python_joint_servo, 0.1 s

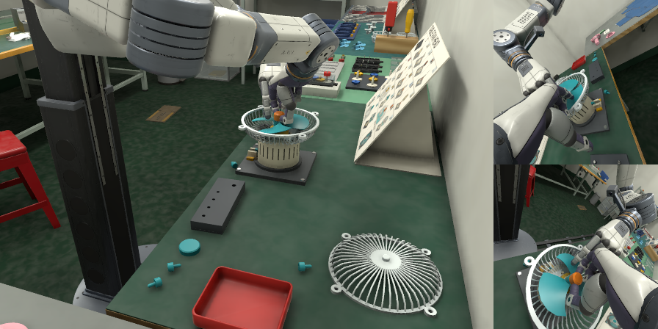R joints 79 27 -96 95 113 -62 -68, 431 3 111, 1 0 -100, -58 81 0, 9, tips 16 29 106, 18 62 107, 7 44 67, -10 40 59, -21 40 54. L joints 19 52 -44 127 70 -46 -24, 379 77 98, 9 -28 -96, -28 91 -29, 64, tips 15 6 125, 15 -102 124, 6 -43 74, -10 -41 66, -21 -39 60. Torso joints 728. Base. Camera 628 -820 459, -28 83 -48, 95 32 0
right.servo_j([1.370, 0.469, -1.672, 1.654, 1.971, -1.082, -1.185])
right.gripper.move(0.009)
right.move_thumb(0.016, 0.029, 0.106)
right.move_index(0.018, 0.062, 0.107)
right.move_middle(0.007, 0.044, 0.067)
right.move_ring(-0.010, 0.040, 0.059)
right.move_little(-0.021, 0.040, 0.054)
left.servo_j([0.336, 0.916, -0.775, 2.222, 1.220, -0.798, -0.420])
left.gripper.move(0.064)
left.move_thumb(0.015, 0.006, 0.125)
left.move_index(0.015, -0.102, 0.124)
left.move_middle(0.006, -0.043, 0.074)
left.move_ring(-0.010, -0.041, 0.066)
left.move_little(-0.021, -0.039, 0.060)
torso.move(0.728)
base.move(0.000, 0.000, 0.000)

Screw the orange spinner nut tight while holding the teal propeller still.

right.servo_j([1.415, 0.555, -1.755, 1.813, 1.771, -0.814, -0.696])
right.gripper.move(0.000)
right.move_thumb(0.017, 0.033, 0.104)
right.move_index(0.018, 0.057, 0.105)
right.move_middle(0.007, 0.044, 0.064)
right.move_ring(-0.010, 0.041, 0.058)
right.move_little(-0.021, 0.041, 0.052)
left.servo_j([0.355, 0.898, -0.788, 2.214, 1.187, -0.842, -0.386])
left.gripper.move(0.060)
left.move_index(0.014, -0.095, 0.126)
left.move_middle(0.006, -0.044, 0.075)
left.move_ring(-0.010, -0.041, 0.065)
torso.move(0.727)
